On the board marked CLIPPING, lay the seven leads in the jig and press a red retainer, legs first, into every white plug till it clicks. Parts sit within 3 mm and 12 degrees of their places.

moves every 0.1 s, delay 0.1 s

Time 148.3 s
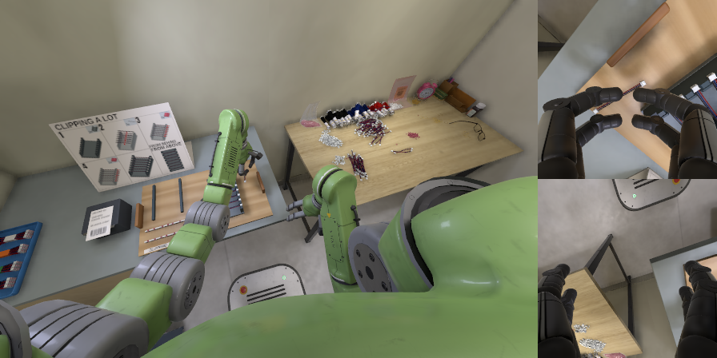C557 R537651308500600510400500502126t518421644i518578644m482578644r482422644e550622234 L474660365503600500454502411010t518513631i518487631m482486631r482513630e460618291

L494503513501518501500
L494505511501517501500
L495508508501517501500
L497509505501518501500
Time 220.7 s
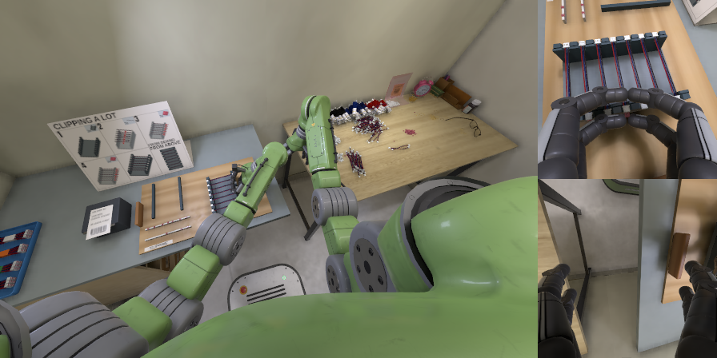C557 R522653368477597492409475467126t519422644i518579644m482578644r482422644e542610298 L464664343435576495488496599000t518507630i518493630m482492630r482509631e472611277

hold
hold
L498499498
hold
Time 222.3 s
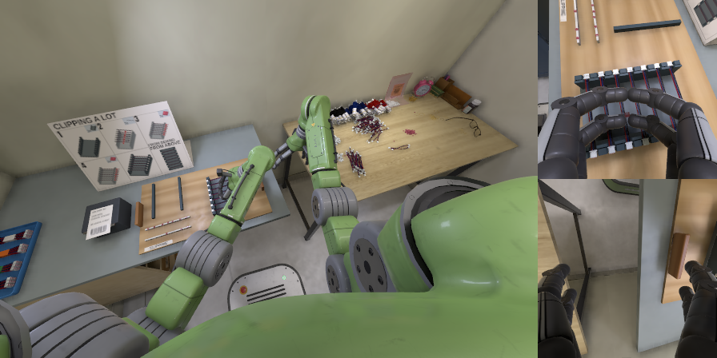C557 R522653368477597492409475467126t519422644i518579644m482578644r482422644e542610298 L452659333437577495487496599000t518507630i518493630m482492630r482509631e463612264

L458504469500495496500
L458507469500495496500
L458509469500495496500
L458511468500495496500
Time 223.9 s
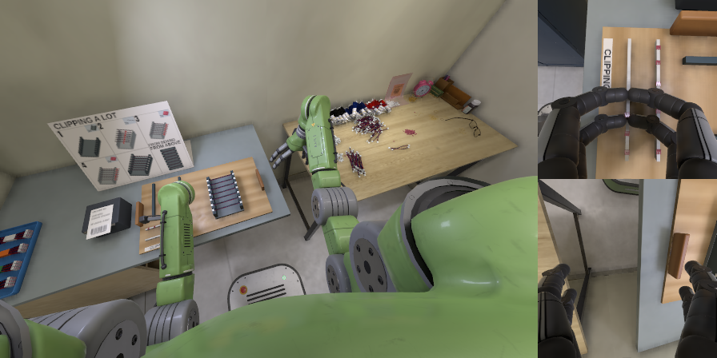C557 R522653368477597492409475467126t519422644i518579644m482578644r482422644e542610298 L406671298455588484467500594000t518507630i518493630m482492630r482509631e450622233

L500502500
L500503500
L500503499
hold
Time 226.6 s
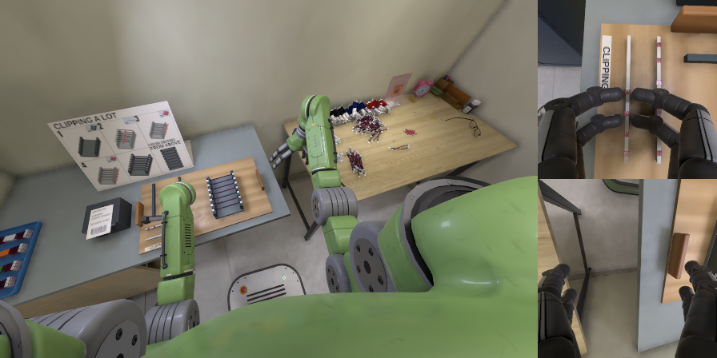C557 R522653368477597492409475467126t519422644i518579644m482578644r482422644e542610298 L406673298455588484466500594008t518512631i518488630m482487630r482513631e450623233

hold
Lt500495500i500505500m500505500r500495500
L500498499t500496500i500505500m500505500r500495500
L501492500t500501499i500501499m500501499r500498499
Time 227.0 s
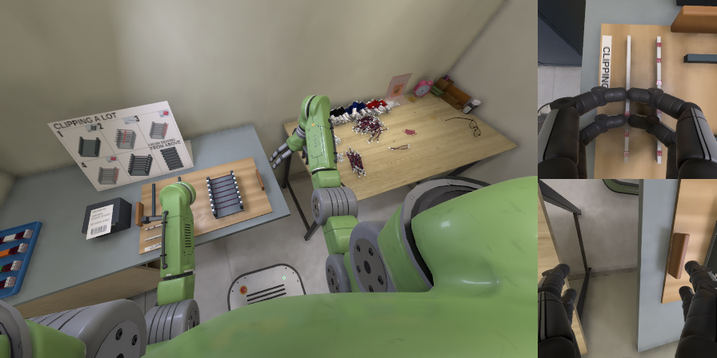C557 R522653368477597492409475467126t519422644i518579644m482578644r482422644e542610298 L406673298455588484466500594000t518506631i518492631m482491631r482509631e450623233

L504485502t500499498i500504497m500504497r500495497
L513480509t500500498i500502498m500503497r500497497
L523479516t500498499i500503498m500505497r500496497
L532483524500501501500t500499500i500502499m500503498r500497498
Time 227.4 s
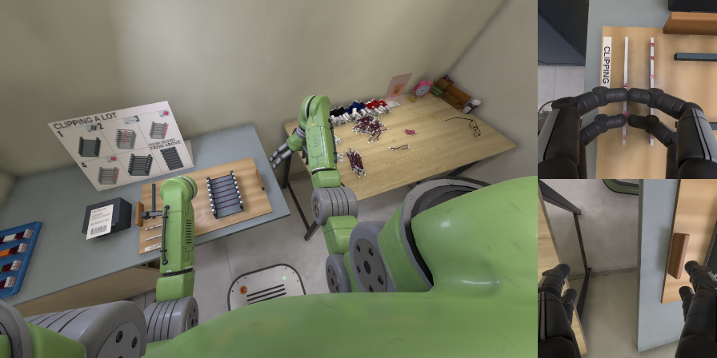C557 R522652368477597492409476467126t519422644i518579644m482578644r482422644e542610299 L410666301455588484467500594000t518507630i518493630m482491631r482508631e450620234

L539489529500502502500r500497498
L543491531499503503500
L543492531499504504500t500499499
L543493531499504504500
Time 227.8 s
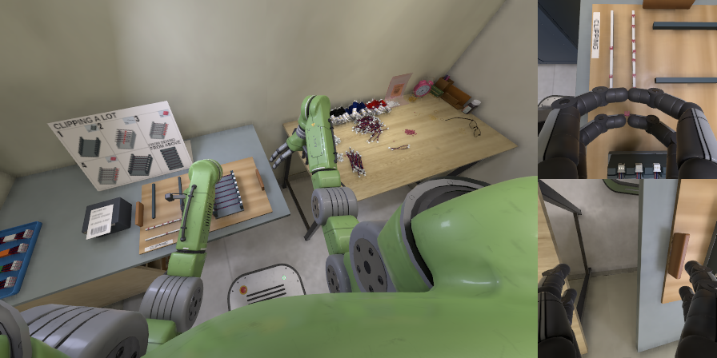C557 R522653368477597492409476467126t519422644i518579644m482578644r482422644e542610298 L427661314450585485470500595000t518507630i518493630m482491631r482508631e451616245

L543495530499505504500
L543496530499505505500
L544497531500505505500
L543498531500505504500
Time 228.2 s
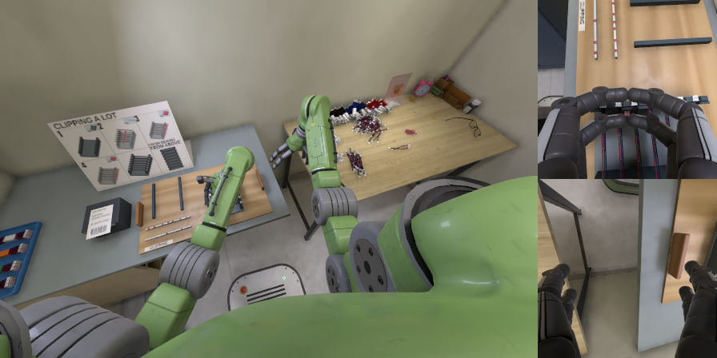C557 R522653368477597492409476467126t519422644i518579644m482578644r482422644e542610298 L445659328442580486476500597000t518507630i518493630m482491631r482508631e458612260

L543499530499505504500
L540500528499504503500
L535503525500502502500
L521510516
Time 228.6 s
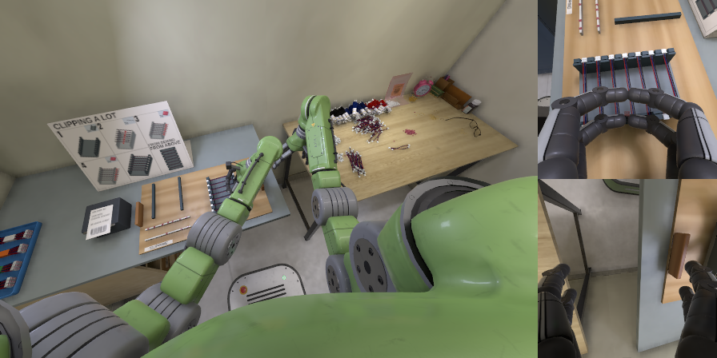C557 R522653368477597492409476467126t519422644i518579644m482578644r482422644e542610298 L463659341436576488482501598000t518507630i518493630m482491631r482508631e470607276

L506515506501501499500
L497513500
L494507497
hold
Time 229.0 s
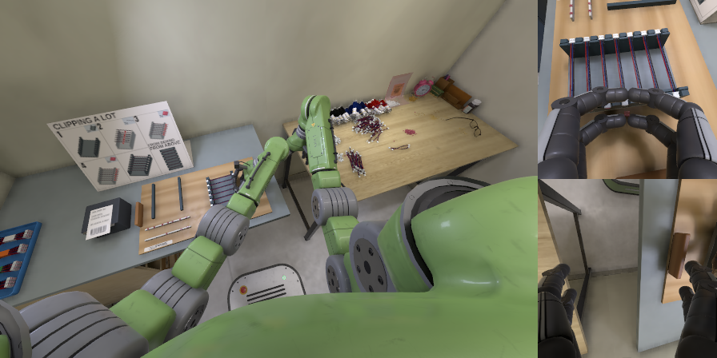C557 R522653368477597492409475467126t519422644i518579644m482578644r482422644e542610298 L466664344436576488483500598000t518507630i518493630m482491631r482508631e474608281

L499500499
hold
hold
hold
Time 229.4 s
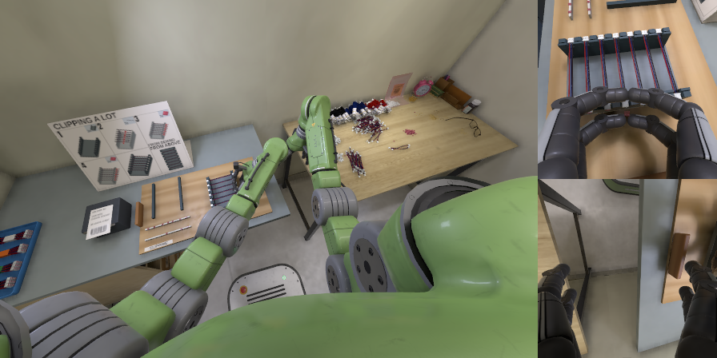C557 R522653368477597492409475467126t519422644i518579644m482578644r482422644e542610298 L466664344436576489483500599000t518507630i518493630m482491631r482508631e473609281

hold
L497499498500501500500
L496499497
L497500497500501500500
L497499498
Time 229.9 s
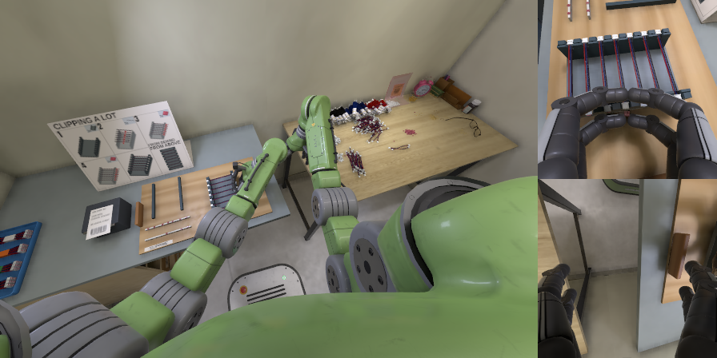C557 R522653368477597492409475467126t519422644i518579644m482578644r482422644e542610298 L465664344436576489484500599000t518507630i518493630m482491631r482508631e473610280

hold
hold
L499500498
L499500497
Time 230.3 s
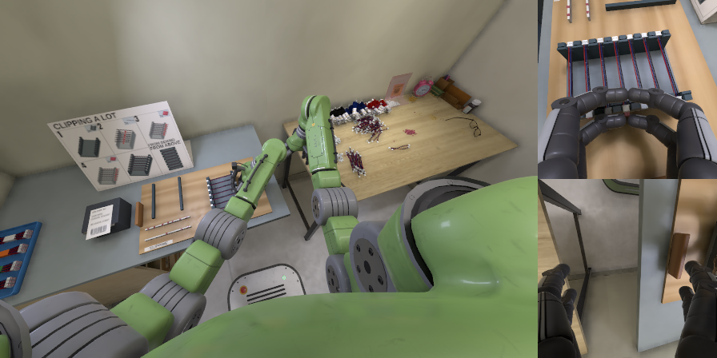C557 R522653368477597492409475467126t519422644i518579644m482578644r482422644e542610298 L464664343436576490484500599000t518507630i518493630m482491631r482509631e472610280

hold
hold
hold
hold
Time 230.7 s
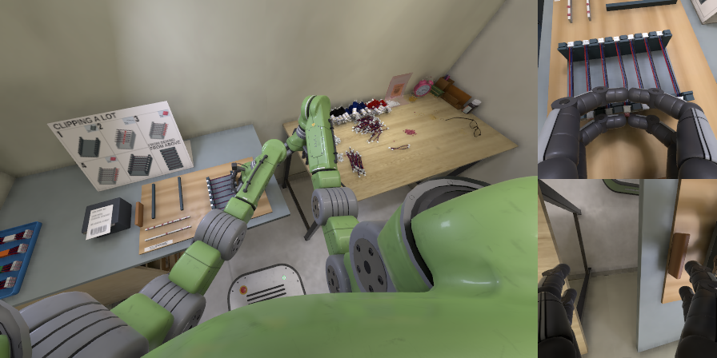C557 R522653368477597492409475467126t519422644i518579644m482578644r482422644e542610298 L464664343436576490484500599000t518507630i518493630m482491630r482509631e472610279

hold
L499499498501495495500
L498500498503491491500
L496500498503489489500
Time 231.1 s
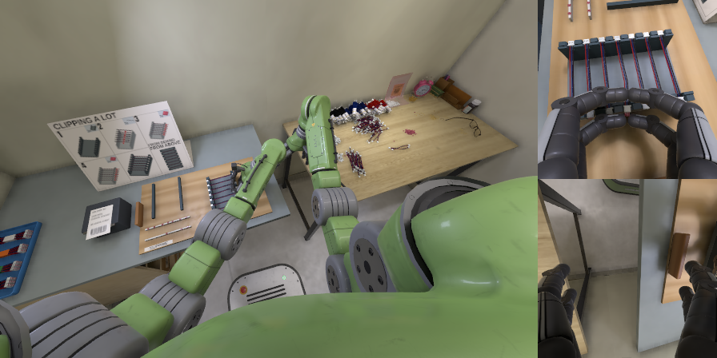C557 R522653368477597492409475467126t519422644i518579644m482578644r482422644e542610298 L464664343439578488482500598000t518507630i518493630m482491630r482509631e471610280

L496500498502489490500
L497500498501493493500
hold
hold
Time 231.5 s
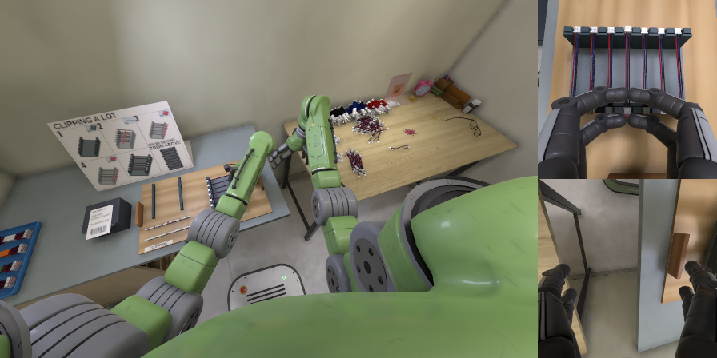C557 R522653368477597492409475467126t519422644i518579644m482578644r482422644e542610298 L464665343452586484468500595000t518507630i518493630m482491630r482509631e468611280

hold
hold
hold
hold
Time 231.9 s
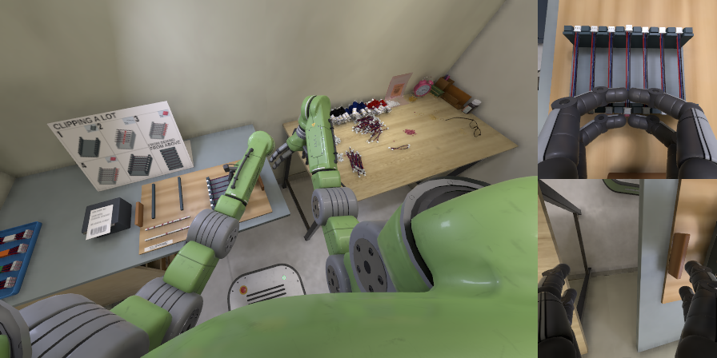C557 R522653368477597492409475467126t519422644i518579644m482578644r482422644e542610298 L464665343452586483468500595000t518507630i518493630m482491630r482509631e467611280

Lt500501500i500500499m500502499r500498499
Lt500503500i500497500m500499499r500501499
R498499498 L500498499t500505501i500495501m500497500r500503500
R492500496 L502492499i500495501m500496500r500504500
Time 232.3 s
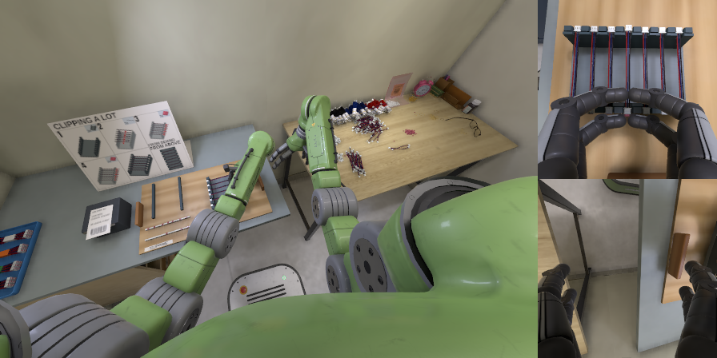C557 R522653368477597492409475467126t519422644i518579644m482578644r482422644e542610298 L464665342452586483468500595000t518508630i518493630m482491630r482509631e467611280

R483500493501499498500 L502485498
R471501489502499496500 L489485489t500501500
R461501485502498495500 L474490478
R453502481502498495500 L463495470
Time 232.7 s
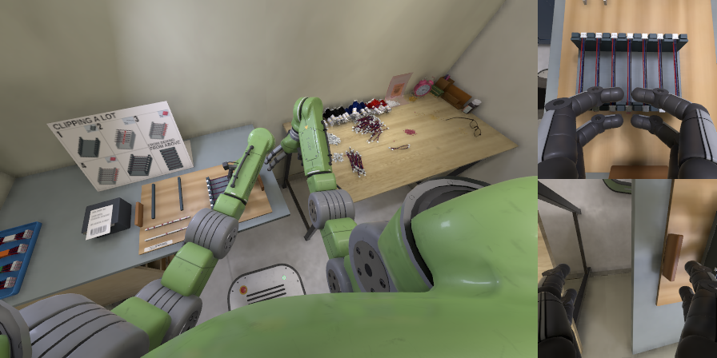C557 R515653365480598493408478466126t519422644i518579644m482578644r482422644e539611295 L463660341452586484468500595008t518512631i518488631m482488630r482512631e466608278

R448502480502498495500 L458498466
R447503480502498495500 L456501465500499500500
R448503481502498495500 L457503466
R448503481502498495500 L457507466e483507464
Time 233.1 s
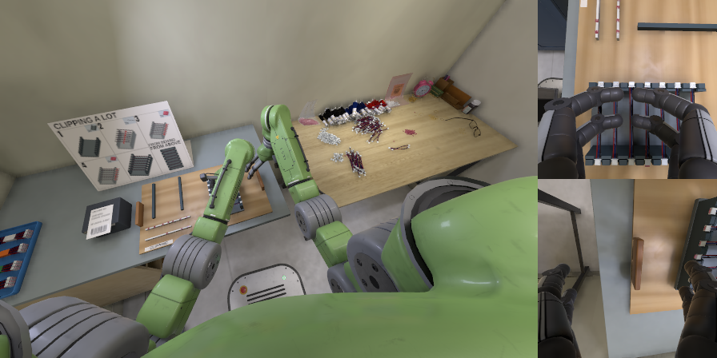C557 R494655358488599495408487463126t519422644i518579644m482578644r482422644e531614293 L447659328453587485468500595008t518512631i518488631m482487630r482513631e458611263

R449503480503498496500 L458511466499499500500
R448502480503498496500 L458514466
R448502480502498496500 L460515466500500500500
R450503481501498497500e471493501 L463515469500500500500
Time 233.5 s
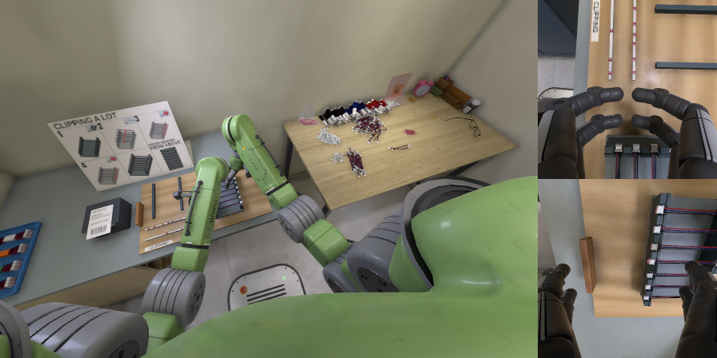C557 R472656349496600499409496460126t519422644i518579644m482578644r482422644e519614291 L428664313454587484467500594008t518512631i518488631m482487630r482513631e451616246

R455505483501499498500 L468514474500499500500
R470512488 L477511480
R485518493 L485508486
R495516497 L493504493
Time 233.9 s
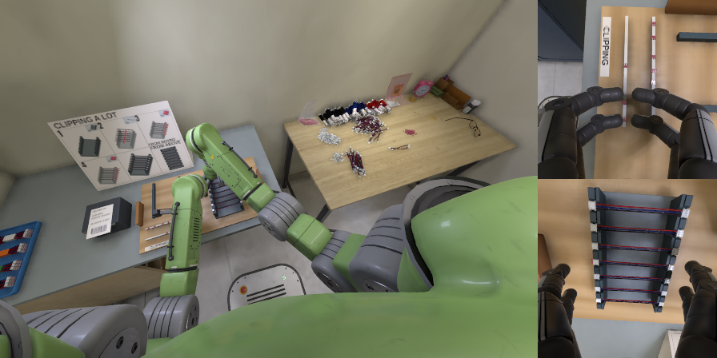C557 R453659343501600500409501458126t519422644i518579644m482578644r482422644e509612292 L415670302455588484466500594008t518512631i518488631m482487630r482513631e451620235

R500510500
hold
R502501500
hold
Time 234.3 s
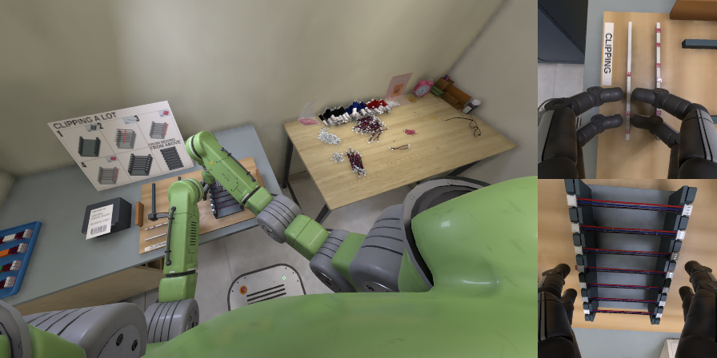C557 R451664342500600500409500458126t519422644i518579644m482578644r482422644e508615291 L413671300455588484466500594008t518512631i518488631m482487630r482513631e450621234

hold
hold
hold
R502499500 L502500500
R503500500
